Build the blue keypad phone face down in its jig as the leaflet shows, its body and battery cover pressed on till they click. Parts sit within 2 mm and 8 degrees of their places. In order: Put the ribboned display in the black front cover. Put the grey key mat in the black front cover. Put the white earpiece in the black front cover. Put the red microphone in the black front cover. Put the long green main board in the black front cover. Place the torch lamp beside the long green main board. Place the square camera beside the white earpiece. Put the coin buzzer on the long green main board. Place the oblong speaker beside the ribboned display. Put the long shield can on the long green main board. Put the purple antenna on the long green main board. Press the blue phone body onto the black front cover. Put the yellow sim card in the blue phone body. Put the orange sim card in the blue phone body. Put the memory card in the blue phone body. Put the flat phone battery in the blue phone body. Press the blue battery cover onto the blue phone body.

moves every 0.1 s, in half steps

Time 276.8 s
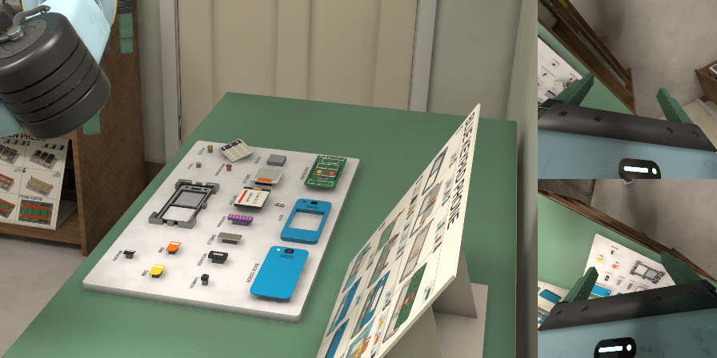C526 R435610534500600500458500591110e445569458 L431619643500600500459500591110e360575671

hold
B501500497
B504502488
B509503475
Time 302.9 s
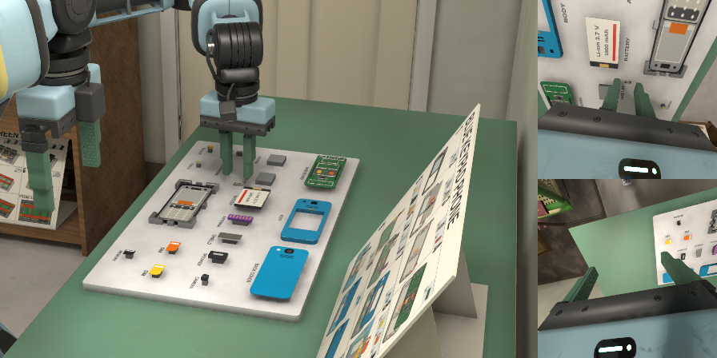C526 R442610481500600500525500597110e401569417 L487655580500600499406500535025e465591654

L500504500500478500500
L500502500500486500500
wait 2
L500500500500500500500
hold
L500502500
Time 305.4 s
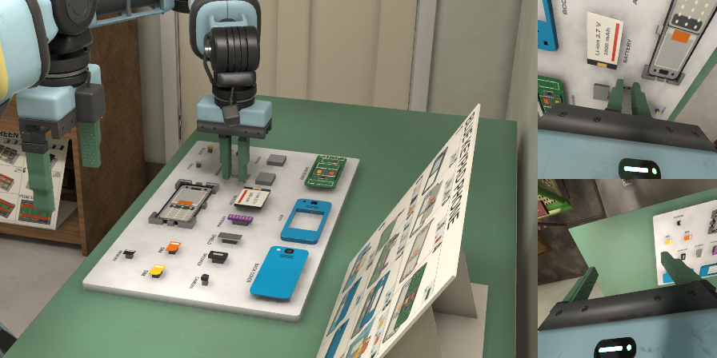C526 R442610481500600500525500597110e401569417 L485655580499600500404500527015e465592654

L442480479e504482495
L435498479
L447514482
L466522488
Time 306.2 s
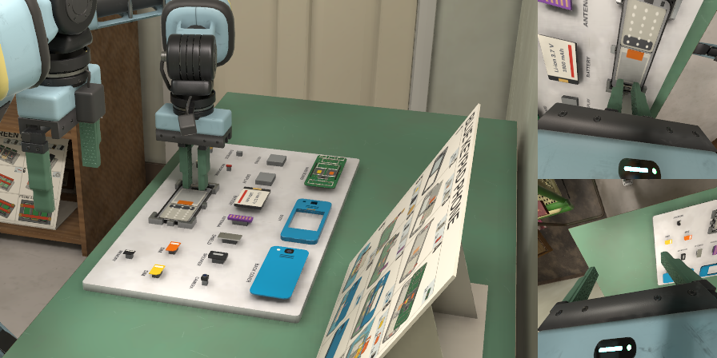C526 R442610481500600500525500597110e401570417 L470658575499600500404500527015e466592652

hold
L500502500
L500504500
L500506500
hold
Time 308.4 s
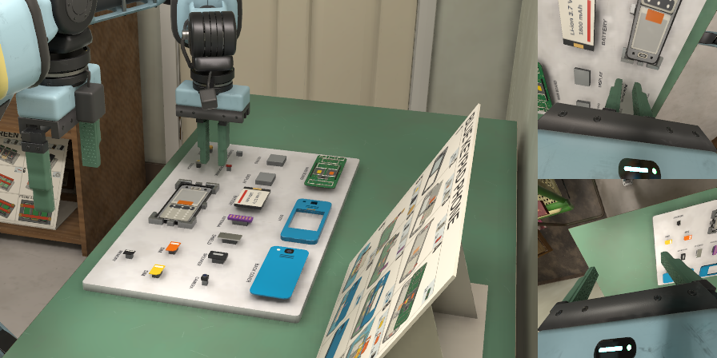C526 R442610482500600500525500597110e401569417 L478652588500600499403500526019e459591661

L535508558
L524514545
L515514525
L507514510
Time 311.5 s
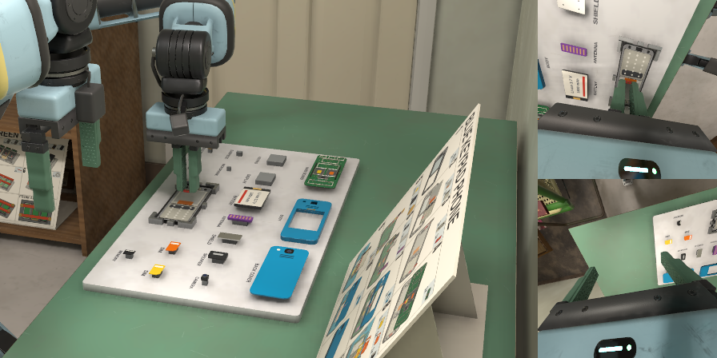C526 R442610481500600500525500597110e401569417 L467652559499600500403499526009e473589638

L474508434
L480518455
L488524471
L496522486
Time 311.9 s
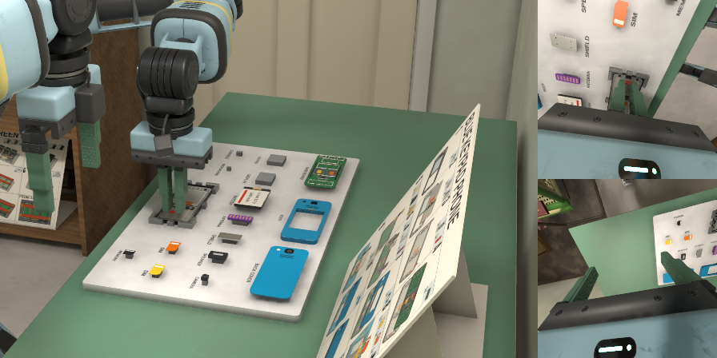C526 R442610481500600500525500597110e401569417 L463656550499600500403499526009e476590626

L499516496
L500510500
hold
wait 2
L500502500
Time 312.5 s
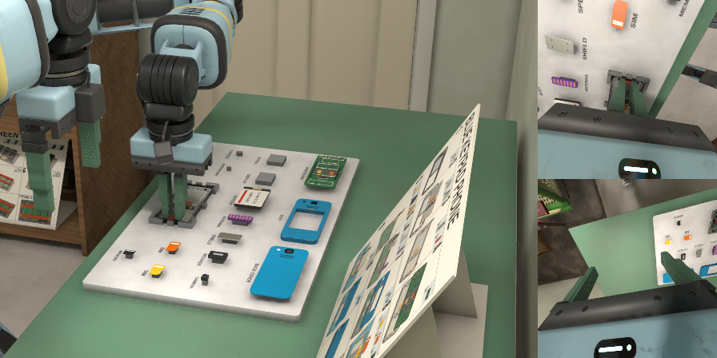C526 R442610481500600500525500597110e401569417 L464658550499600500403499526009e477591626

hold
L500504500
hold
hold
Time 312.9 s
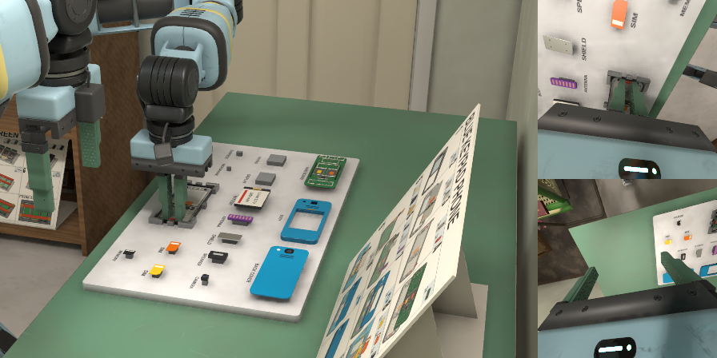C526 R442610481500600500525500597110e401569417 L464658550499600500403499526009e477592626

hold
L500500500500500500504
hold
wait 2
L500498500
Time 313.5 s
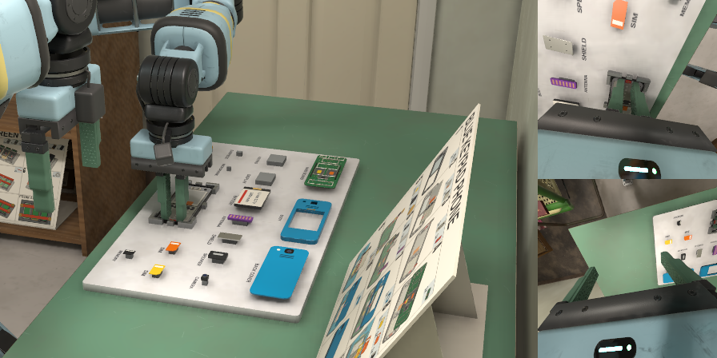C526 R442610481500600500525500597110e401569417 L464658550499600500403499526013e477592626

L500494500
L500492500500500500504
L500490500
hold
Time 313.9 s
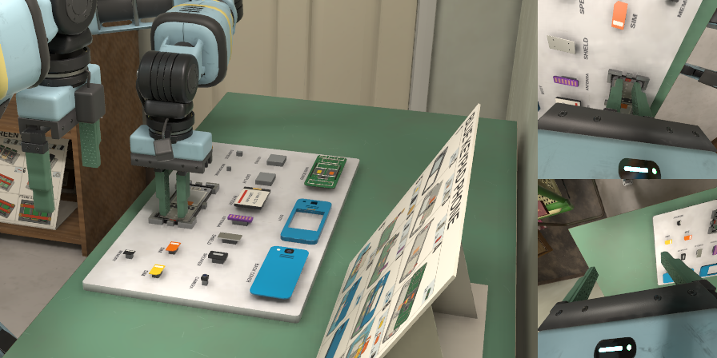C526 R442610481500600500525500597110e401569417 L464656550499600500403499526017e477591626

L500498500
hold
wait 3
L505488504
L516478511500500500540
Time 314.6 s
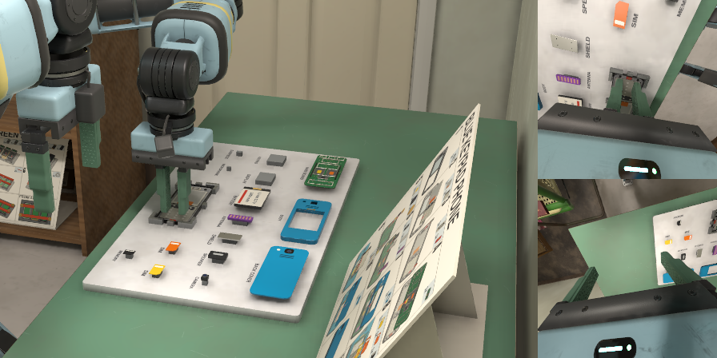C526 R442610481500600500525500597110e401569417 L464655551499600500403499526017e476590626

L538478528500500500540
L560484545500500500540
L577492558500500500527
L586498563e479502558
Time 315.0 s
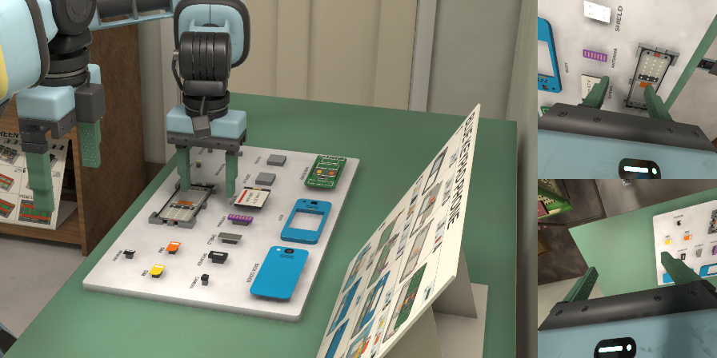C526 R442610482500600500525500597110e401569417 L478652561499600500403499526061e473590636

L587500565e479500550
L587500565e482502539
L587500565e485506531
L589500566e486502527
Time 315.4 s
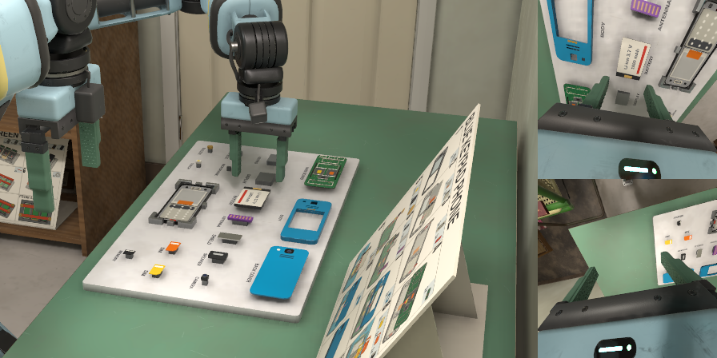C526 R442610481500600500525500597110e401569417 L498652575499600499403499526061e469591646

L590500564
L586502563
L579500558
L570502552
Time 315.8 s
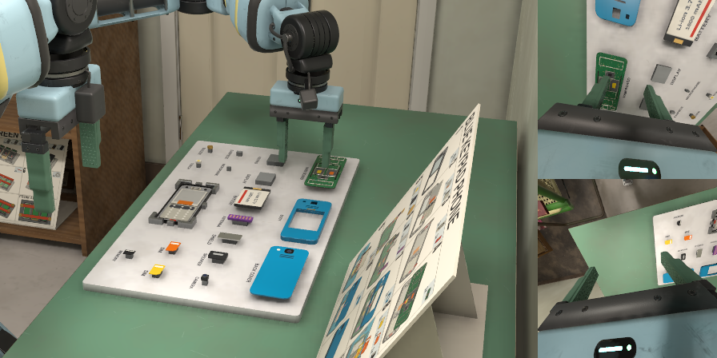C526 R442610481500600500525500597110e401569417 L516652588499600499403499526061e468591648

L559506542
L545510532
L526514518
L512514508
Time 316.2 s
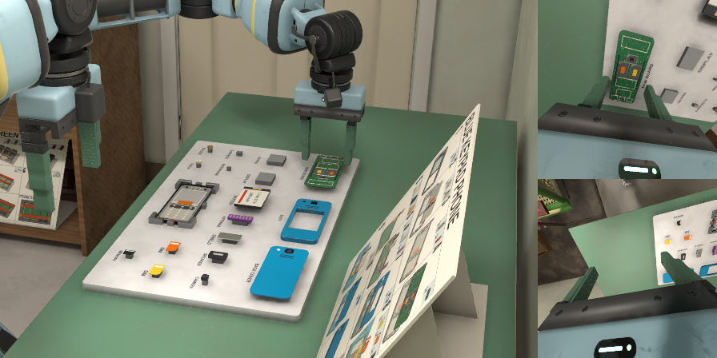C526 R442610481500600500525500597110e401569417 L525655594499600500403499526061e469593647

L503510503
L500504500
hold
hold
L500504500
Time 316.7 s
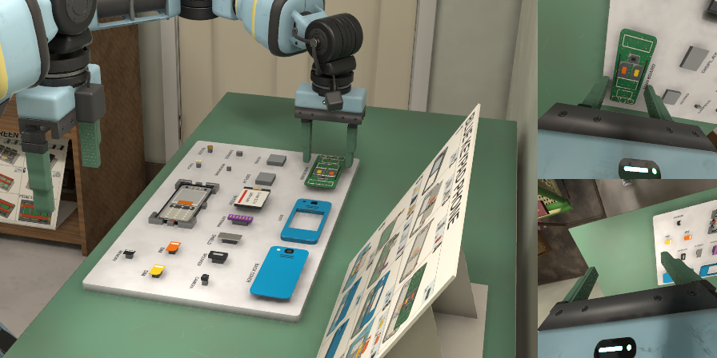C526 R442610481500600500525500597110e401569417 L525655594500600500403500526061e469594647

L502508501
L502510501
L500510500
hold
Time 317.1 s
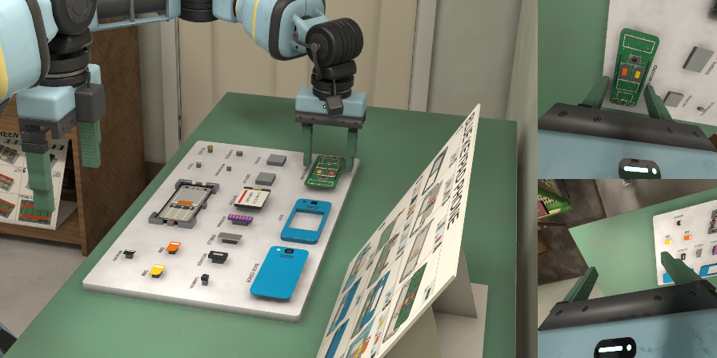C526 R442610481500600500525500597110e401569417 L525658594500600500403500526061e469595647

hold
L500500500500500500488
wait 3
L500500500500500500497
hold
hold
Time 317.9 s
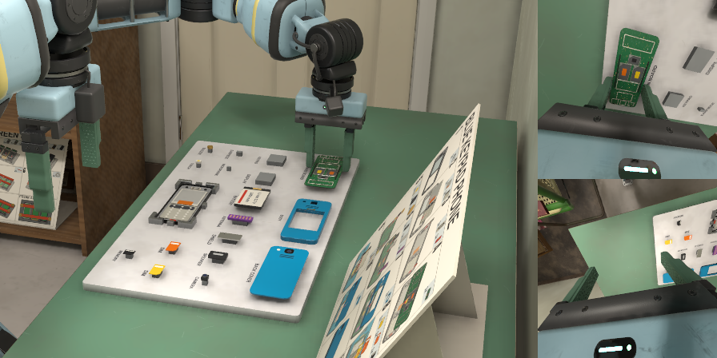C526 R442610481500600500525500597110e401569417 L525658594500600500403500526051e469595647

L498488499
L493478496
L471474485500500500497
L447478474
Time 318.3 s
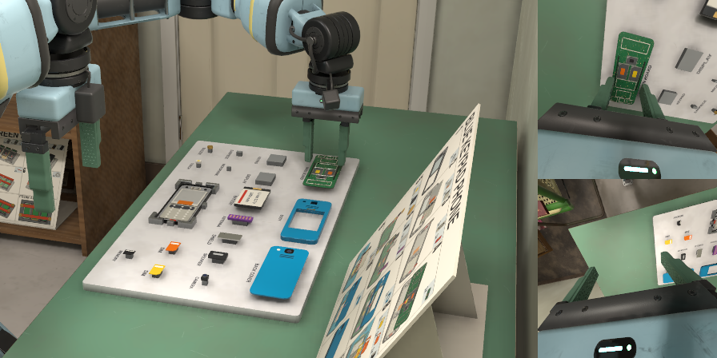C526 R442610481500600500525500597110e401569417 L522654593500600500403500526045e468593648

L427486464500500500497e488488519
L414494458e489486518
L411498455499500502497
L426500462
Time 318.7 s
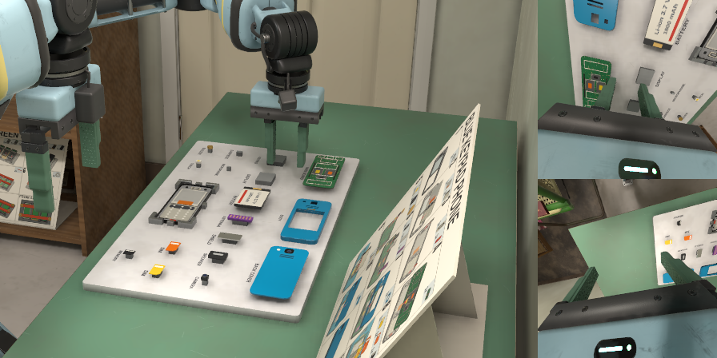C526 R442610481500600500525500597110e401569417 L505652584500600500403500526039e466591651

L462502481499500502497
L491500495
L500500500500500500497
hold
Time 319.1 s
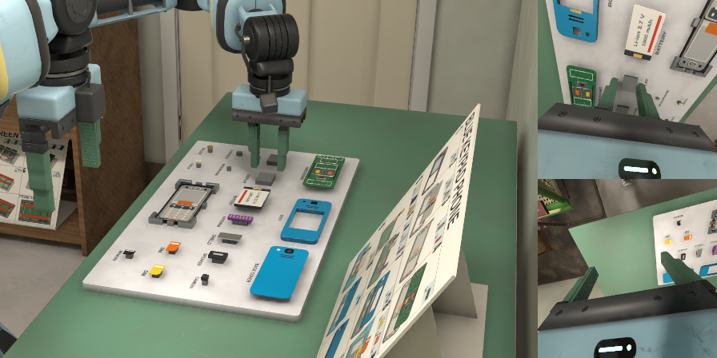C526 R442610481500600500525500597110e401569417 L500652582499600500403499526033e466591651

L500500500500500500497
hold
L500500500500500500497
hold
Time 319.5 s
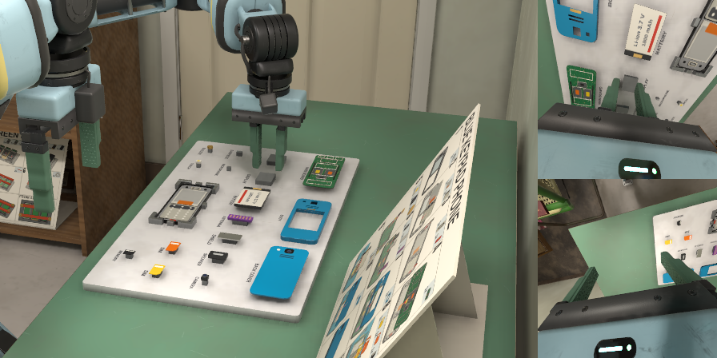C526 R442610481500600500525500597110e401569417 L500652582499600500403500526027e466591651

L500500500500500500497
hold
L500500500500500500497
hold
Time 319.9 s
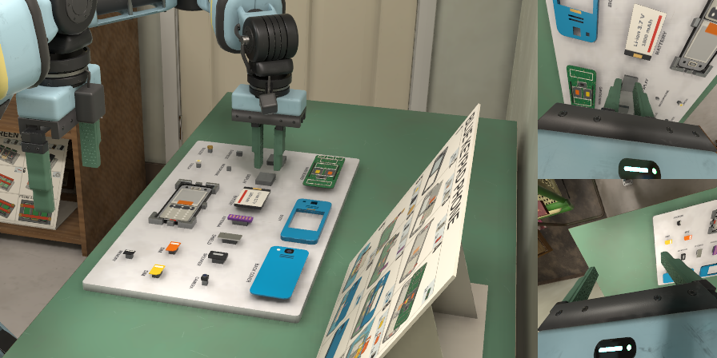C526 R442610481500600500525500597110e401569417 L500652582499600500403500526021e466591651

L500500500500500500497
hold
L500500500500500500497
hold
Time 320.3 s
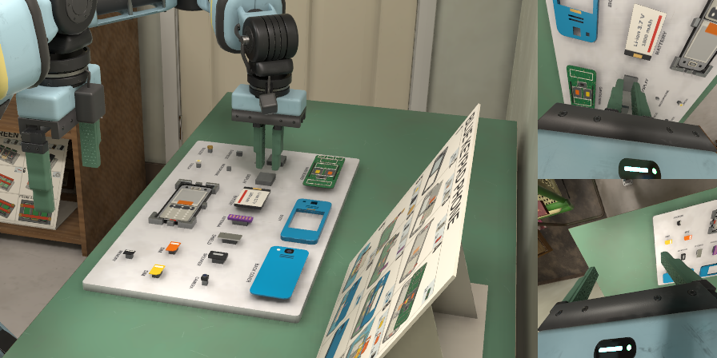C526 R442610481500600500525500597110e401569417 L500652582500600500403500526015e466591651

L500500500500500500497
hold
L500500500500500500497
hold
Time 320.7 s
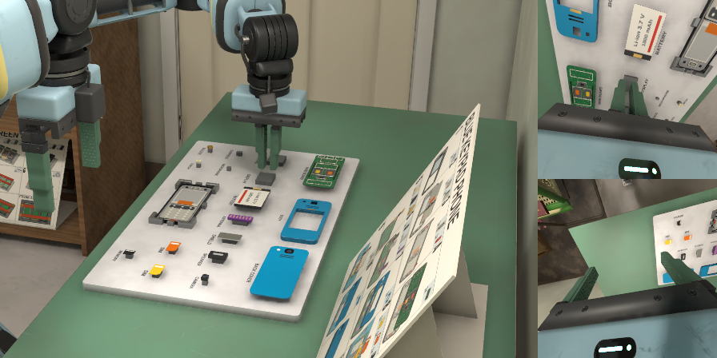C526 R442610481500600500525500597110e401569417 L500652582500600500403500526009e466591651

L500500500500500500497
hold
L504500501500500500540
L513496506500500500540
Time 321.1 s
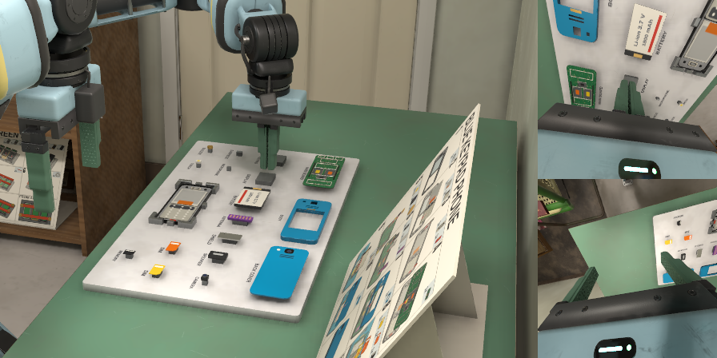C526 R442610481500600500525500597110e401569417 L500652582500600500403500526007e466591651

L527496514500500500540
L552498528500500500539
L570504537
L578506540
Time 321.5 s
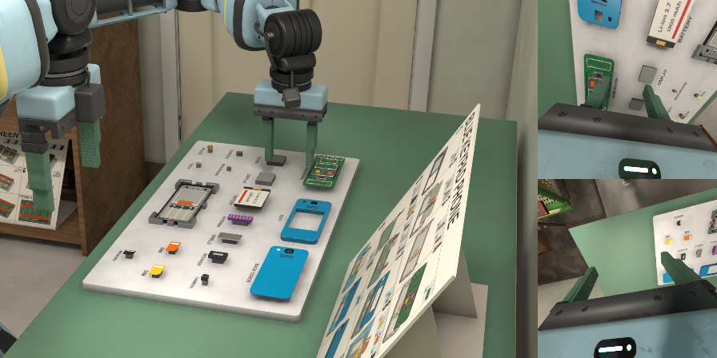C526 R442610481500600500525500597110e401569417 L510652587499600500403499526060e467592651

L572508538500498500500
L557510531
L541514523
L522516511
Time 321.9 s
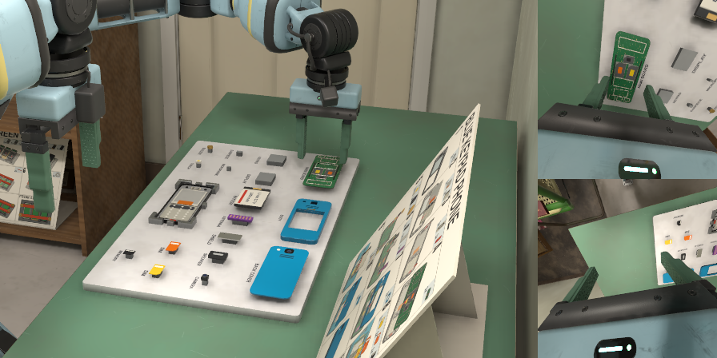C526 R442610481500600500525500597110e401569417 L523654594499600499403499525060e469593648

L508514502
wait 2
L500500500
hold
L502502501
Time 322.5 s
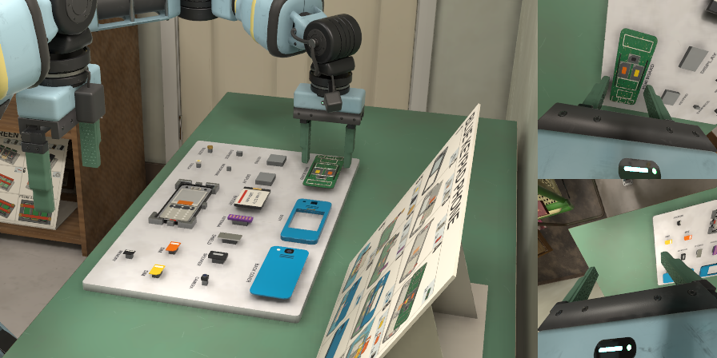C526 R442610481500600500525500597110e401569417 L524656594499600500403500525060e469594647

L500506500
L500508500
L499508502
L499508502
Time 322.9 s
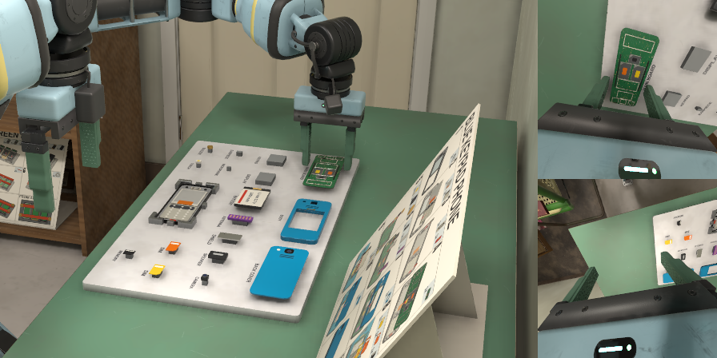C526 R442610481500600500525500597110e401569417 L525657594499600500403500525060e469595647

hold
hold
L500498500500500500488
hold
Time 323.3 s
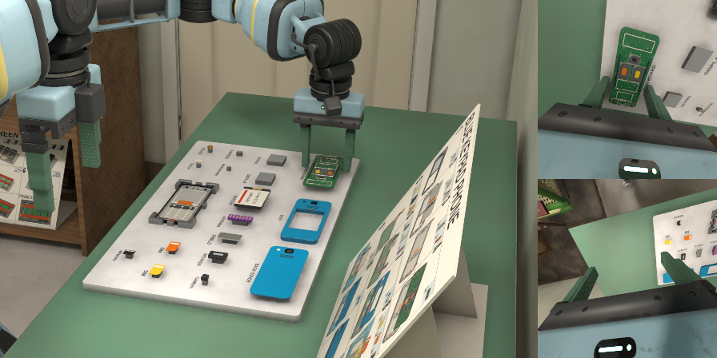C526 R442610481500600500525500597110e401569417 L525658595499600500403499525060e469595647

hold
hold
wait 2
L500490500
L495478496
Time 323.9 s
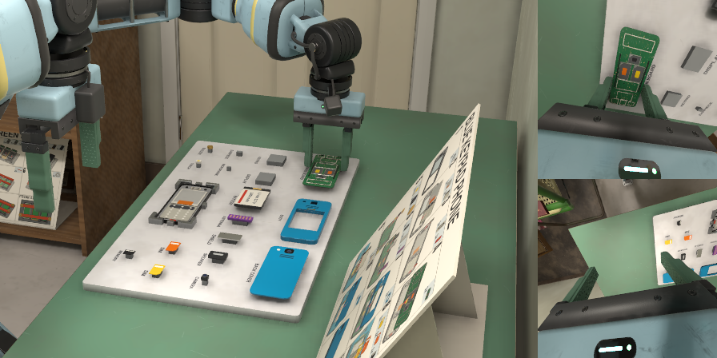C526 R442610481500600500525500597110e401569417 L525657595499600500403499525051e469595647

L471474485e493480510
L448478472
L428486462
L417494457
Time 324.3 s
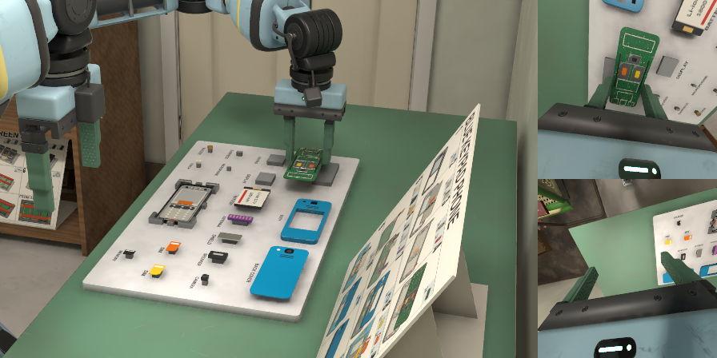C526 R442610481500600500525500597110e401569417 L514652589500600500403500525051e467592650

L413498456
L411500455
L411500455499502502500
L411502455e504492493
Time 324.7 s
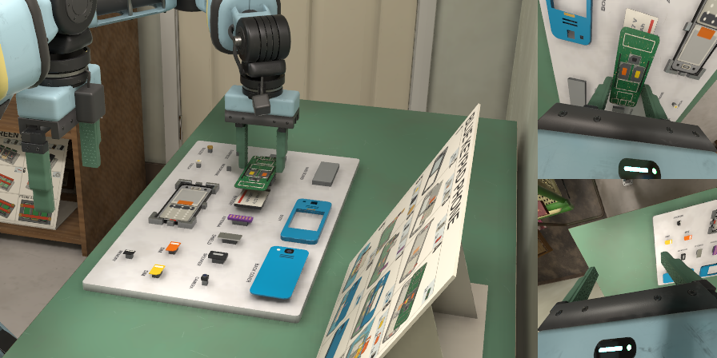C526 R442610481500600500525500597110e401569417 L494652580500600500403500526051e466591651

L413502456
L417500457
L424502461
L434508468
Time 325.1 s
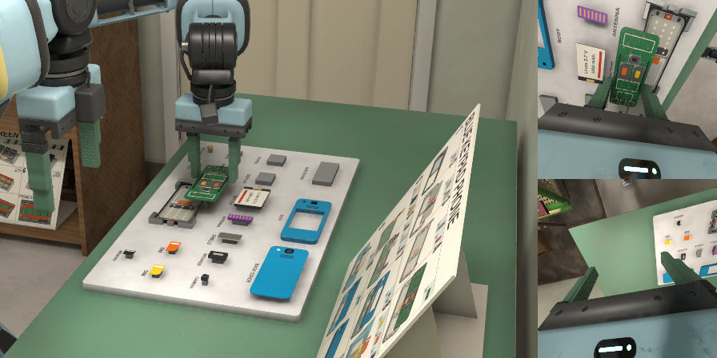C526 R442610481500600500525500597110e401569417 L476652571499600500403499526051e468590647

L451514475
L466520482
L482522491
L494518498
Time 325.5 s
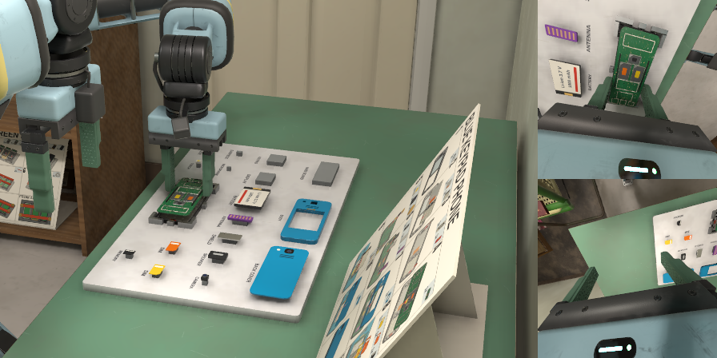C526 R442610481500600500525500597110e401569417 L468656567499600500403499526051e470592644

hold
L500502500
hold
hold
L500502500
